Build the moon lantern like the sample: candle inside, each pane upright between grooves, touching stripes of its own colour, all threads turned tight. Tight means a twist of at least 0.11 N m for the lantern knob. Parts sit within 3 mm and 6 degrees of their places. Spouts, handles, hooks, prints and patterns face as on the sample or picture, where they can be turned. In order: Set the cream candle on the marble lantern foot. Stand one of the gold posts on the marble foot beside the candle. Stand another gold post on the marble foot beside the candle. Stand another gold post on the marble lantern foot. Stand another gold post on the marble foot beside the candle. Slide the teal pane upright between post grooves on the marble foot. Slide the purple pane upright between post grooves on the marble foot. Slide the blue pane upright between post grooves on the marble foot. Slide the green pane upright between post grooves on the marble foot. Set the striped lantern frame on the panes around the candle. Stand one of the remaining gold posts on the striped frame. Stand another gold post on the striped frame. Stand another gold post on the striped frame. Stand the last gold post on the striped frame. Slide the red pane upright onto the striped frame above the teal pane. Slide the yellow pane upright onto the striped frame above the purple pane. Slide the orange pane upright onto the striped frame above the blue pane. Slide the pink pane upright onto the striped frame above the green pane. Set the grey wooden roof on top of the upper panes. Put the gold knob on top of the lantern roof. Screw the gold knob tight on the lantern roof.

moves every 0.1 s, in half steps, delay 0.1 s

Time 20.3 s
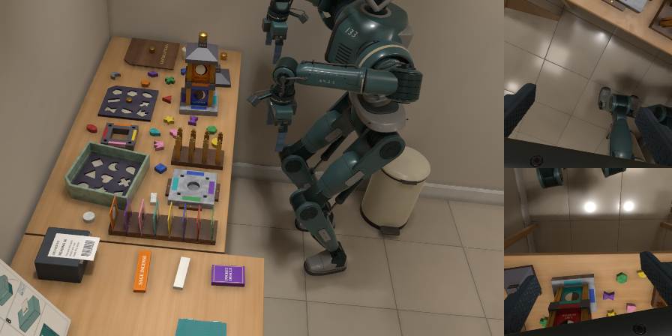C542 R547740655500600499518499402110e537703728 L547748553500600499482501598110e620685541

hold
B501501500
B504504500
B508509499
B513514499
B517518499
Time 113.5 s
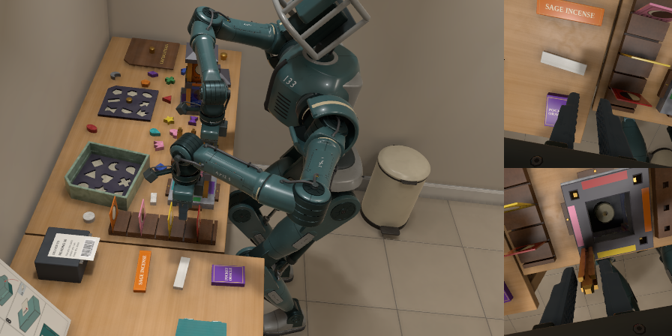C542 R501761543500600499502501600026e491698618 L488763487500600500503500600021e557711456

R498428506
R493432518
R484456537
R473494559
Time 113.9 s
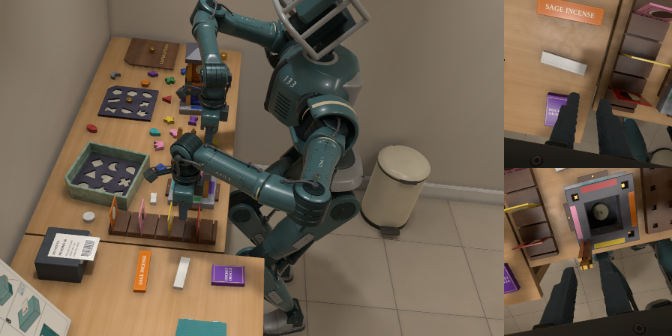C542 R500748545500600499503501600026e492692620 L488763487500600500503500600021e557711456

R465528578
R460548587
R459556591
R459558591
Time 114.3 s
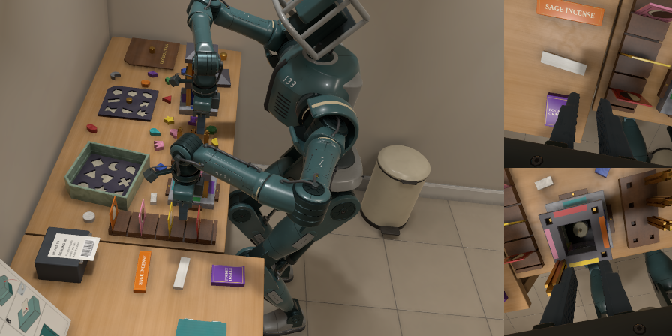C542 R493751560500600499503501600026e488694636 L488763487500600500503500600021e557711456

R460558592
R459558591
R460558590
R461556585
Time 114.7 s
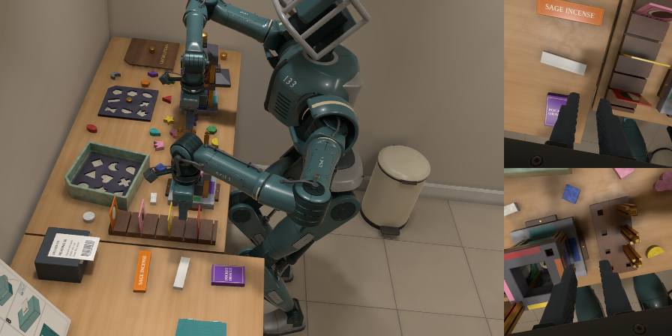C542 R484764580500600499502501600026e487701656 L488763487500600500503500600021e557711456

R466546574
R476532553
R487520531
R495508512
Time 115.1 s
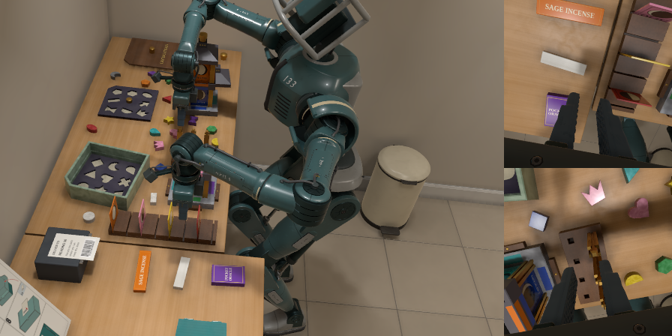C542 R477774596500600499502501600026e489708670 L488763487500600500503500600021e557711456

hold
hold
hold
R500500500499500502500e503482497
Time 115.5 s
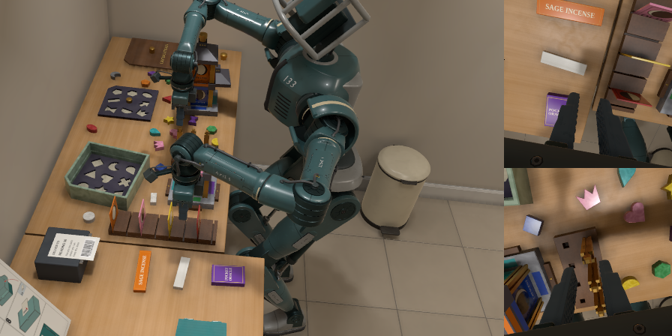C542 R477775598499600500502500600026e489708671 L488763487500600500503500600021e557711456

Re505464494
Re505464491
hold
hold
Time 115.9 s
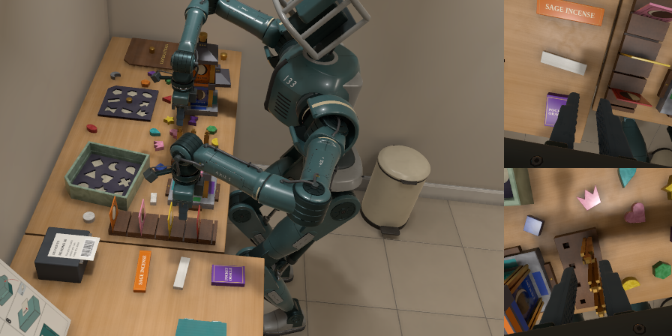C542 R477775598499600499502501600026e490703670 L488763487500600500503500600021e557711456

hold
R497514500501502498500
R497532500
R498552499e492520491
R500562500e492522491
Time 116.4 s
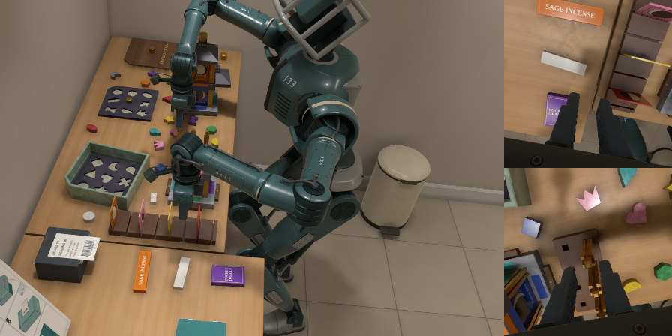C542 R476779598500600500503500600026e489704669 L488763487500600500503500600021e557711456

R500554500
R500536500
R500518500
hold
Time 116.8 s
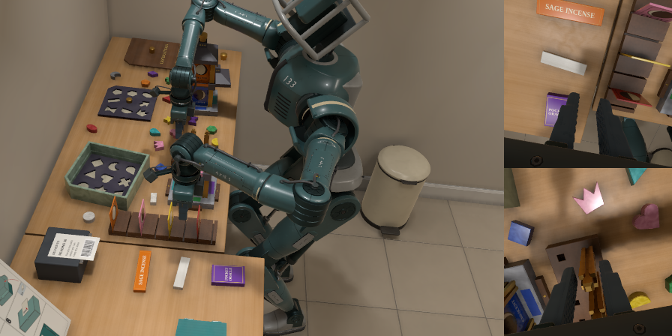C542 R476789597500600500503500600026e488708668 L488763487500600500503500600021e557711456

hold
hold
R500500500500500500474
hold
hold
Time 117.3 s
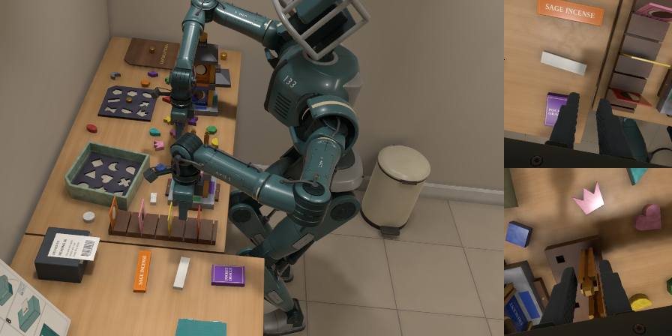C542 R476790598500600500503500600023e488709668 L488763487500600500503500600021e557711456

hold
hold
hold
R500492500
R500480500
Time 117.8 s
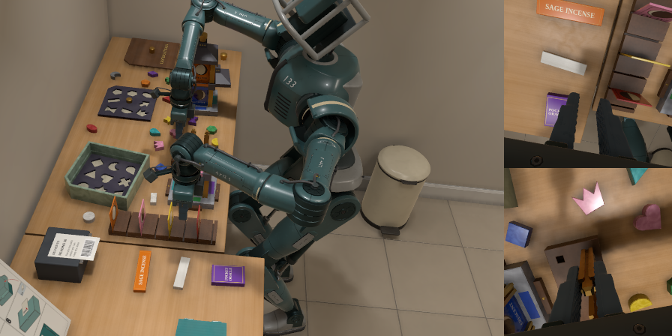C542 R476790598500600500503500600015e488709667 L488763487500600500503500600021e557711456

R500456497
R501428493
R503408479
R504400459
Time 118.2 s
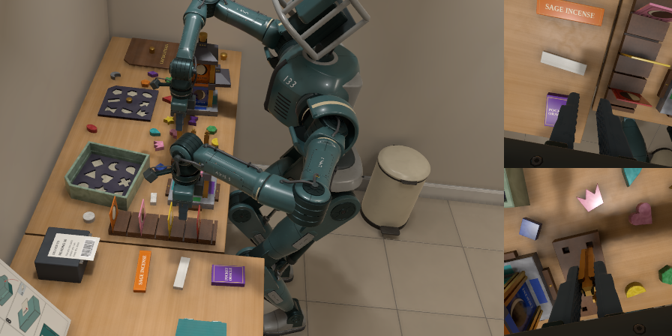C542 R476778596499600500503500600015e489704668 L488763487500600500503500600021e557711456

R506406434
R509420413
R509442397e494468403
R510460387e497476392
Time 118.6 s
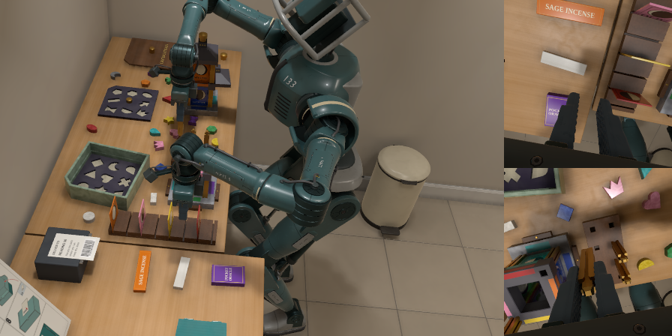C542 R478760581500600500503500600015e489696658 L488763487500600500503500600021e557711456

R509472382
R509476382
R509482392
R507490409
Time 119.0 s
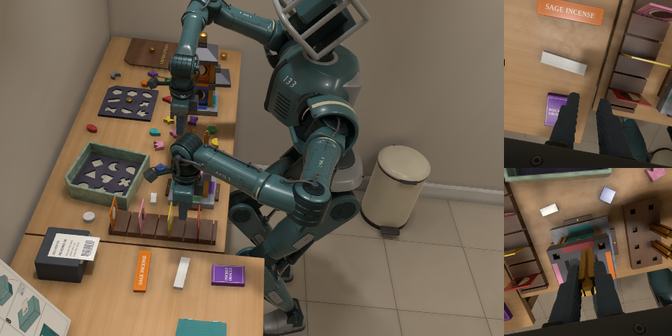C542 R480753556500600500503500600015e489692633 L488763487500600500503500600021e557711456

R504506437
R500522469
R499522492
R500512497
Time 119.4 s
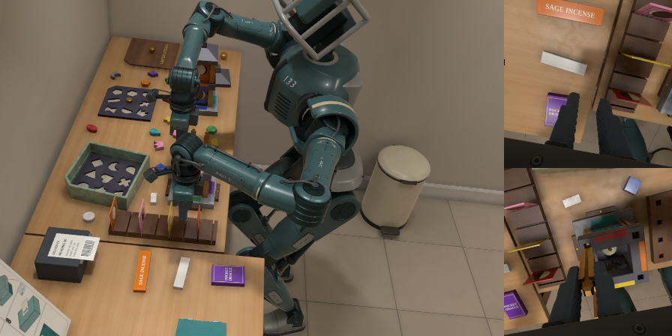C542 R481756544500600500503500600015e492695619 L488763487500600500503500600021e557711456

hold
hold
hold
R499508502
R499516502
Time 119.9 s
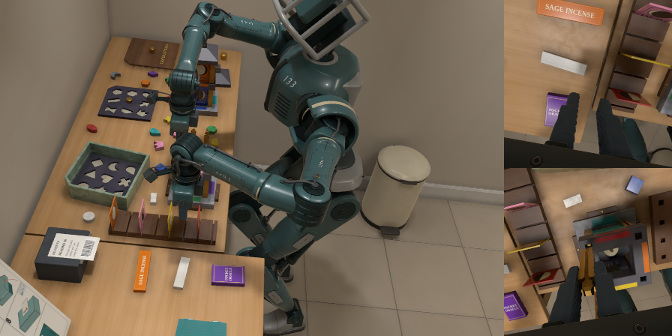C542 R481756544500600500503500600015e492695619 L488763487500600500503500600021e557711456

R499522502
R499522502
R500522500
R500520500
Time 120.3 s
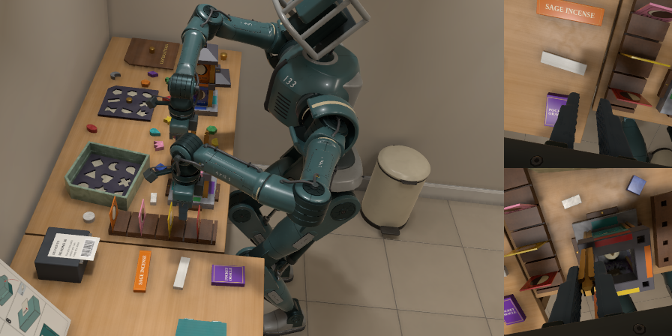C542 R481760544500600500503500600015e491697619 L488763487500600500503500600021e557711456

hold
hold
hold
hold
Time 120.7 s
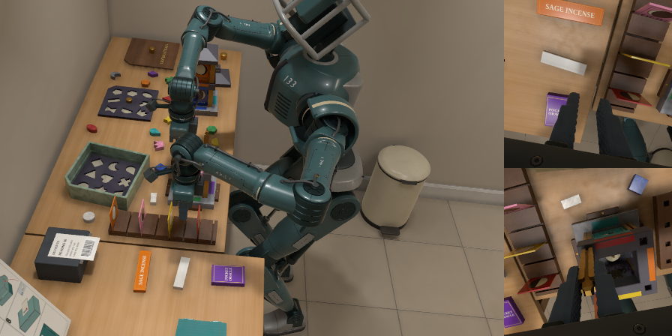C542 R481763544500600500503500600015e491698619 L488763487500600500503500600021e557711456

hold
R500500500
hold
hold
hold
R500500500500500500511
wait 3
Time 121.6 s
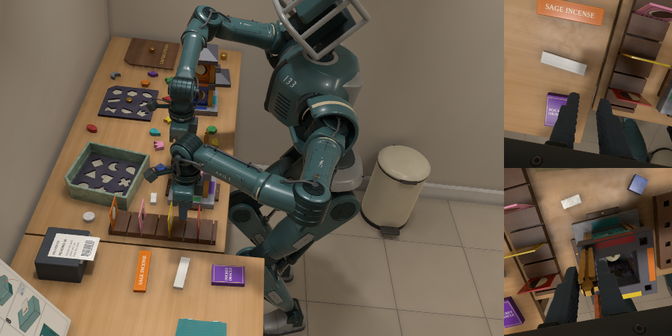C542 R481763544500600500503500600025e491698619 L488763487500600500503500600021e557711456

R500496500
R500486500
R500466500
R500438503
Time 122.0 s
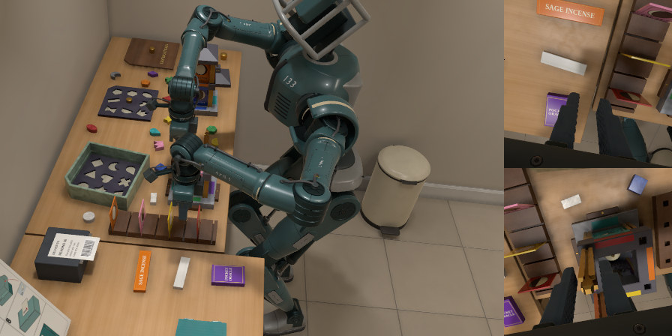C542 R481761544500600500503500600026e491698619 L488763487500600500503500600021e557711456

R503424508
R509432523
R516458546501500498500
R524496571
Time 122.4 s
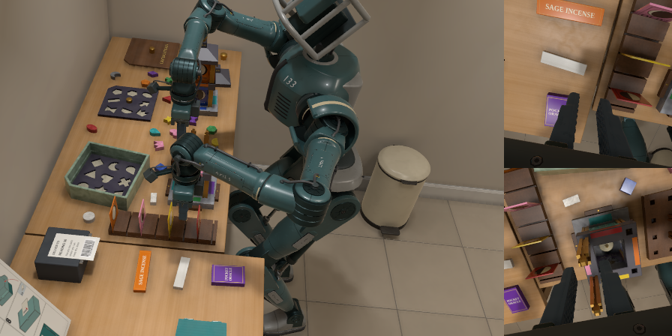C542 R482747547500600499503501600026e492691622 L488763487500600500503500600021e557711456

R529528589
R533546600
R535554604
R536556602
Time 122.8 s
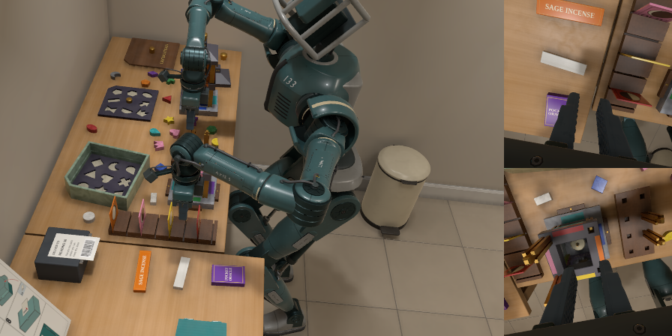C542 R487751564500600500503500600026e490690640 L488763487500600500503500600021e557711456

R535556601
R534558598
R532568588500500500500
R522588566
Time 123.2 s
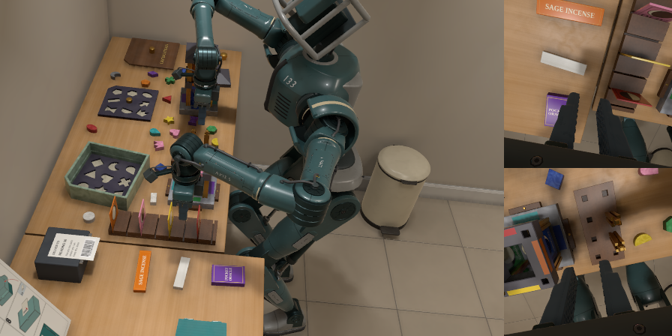C542 R495763586500600500503500600026e490694660 L488763487500600500503500600021e557711456

R515598541e493542526
R507590519e489540501
R502572504e488536487
R500552500e490528487
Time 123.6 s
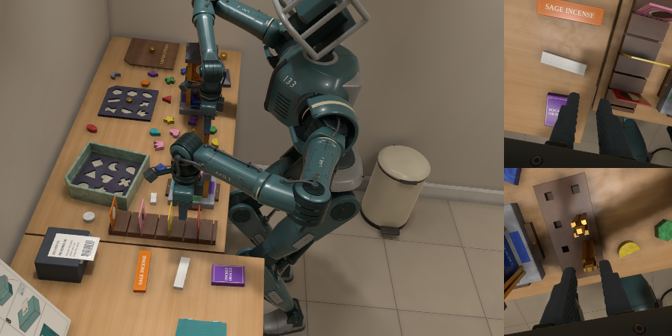C542 R499782596500600499503501600026e489702667 L488763487500600500503500600021e557711456

R500532500
hold
R498502499
hold
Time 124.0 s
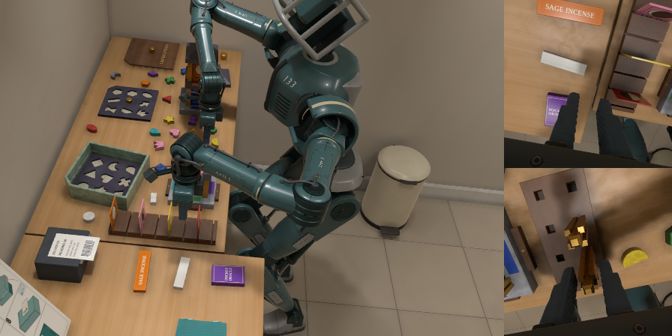C542 R499790596500600500503500600026e488707666 L488763487500600500503500600021e557711456

hold
R499500502500500500474
hold
R500500500
hold
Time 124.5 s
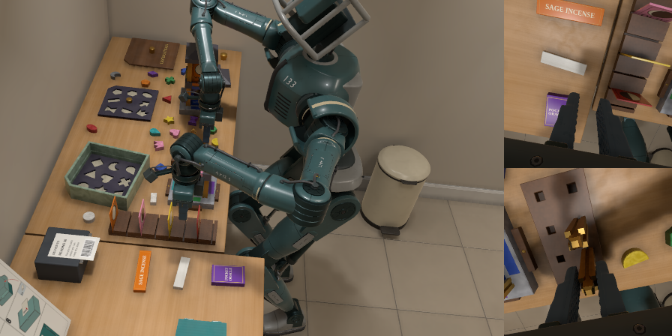C542 R499790596500600500503500600016e488707666 L488763487500600500503500600021e557711456

R500496500
R500484500
R500466497
R501446490
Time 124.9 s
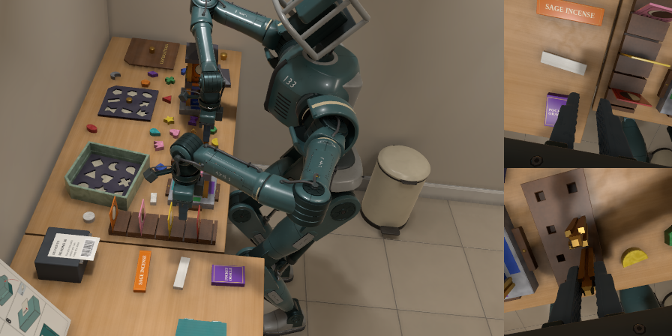C542 R499789596500600500503500600015e488706666 L488763487500600500503500600021e557711456

R502430476
R506420453
R508420433
R508424420e499456428
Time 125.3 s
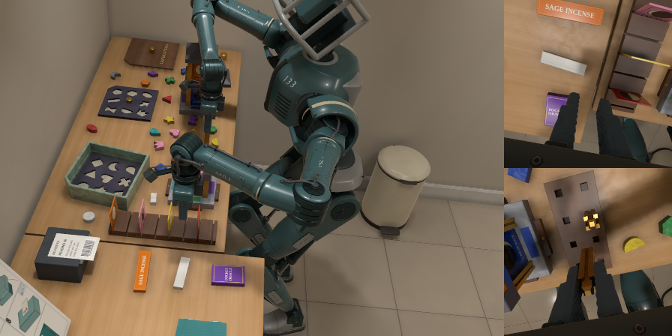C542 R499775591500600499503501600015e489699663 L488763487500600500503500600021e557711456

R508430414e503460423
R509432416e505466423
R508442426e508476433
R505460441e507484446
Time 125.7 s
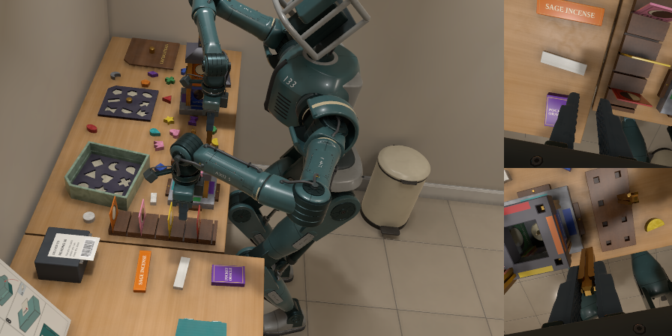C542 R501759573500600500503500600015e489691647 L488763487500600500503500600021e557711456

R503484460e504494461
R500508479e500504479
R499518492e498508490
R500514497
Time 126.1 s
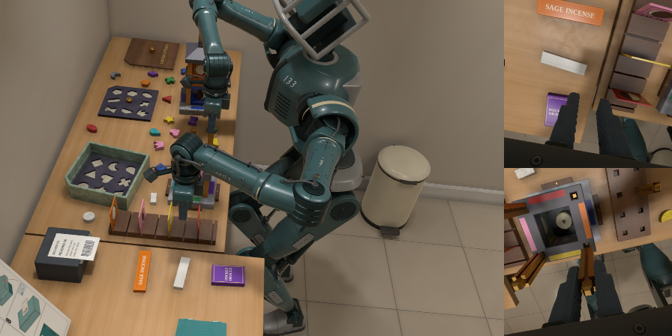C542 R502755564500600500503500600015e490689638 L488763487500600500503500600021e557711456

R500504500500498500500
hold
hold
R499508502
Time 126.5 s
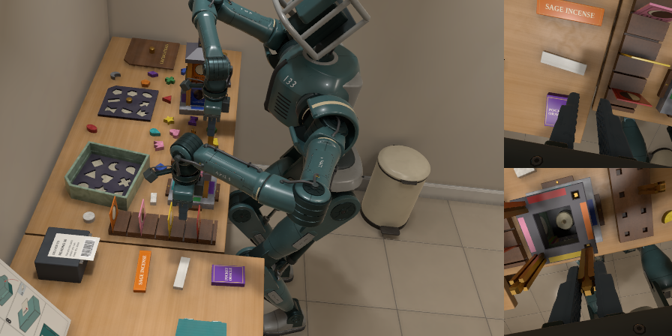C542 R502756563500600500502500600015e490690637 L488763487500600500503500600021e557711456

R499516502498502499500
R500522500
R500522500500500500500
R500520500
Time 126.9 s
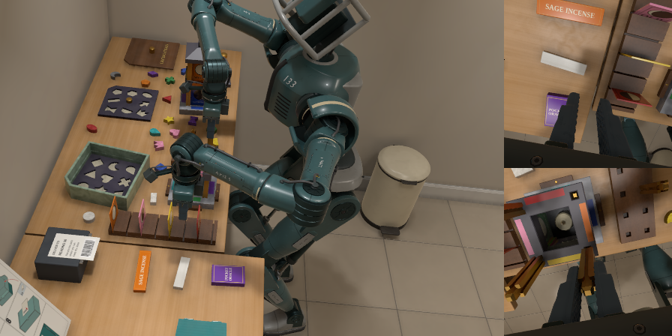C542 R502759564501600499503501600015e489691638 L488763487500600500503500600021e557711456

R500518500
hold
R500504500
hold
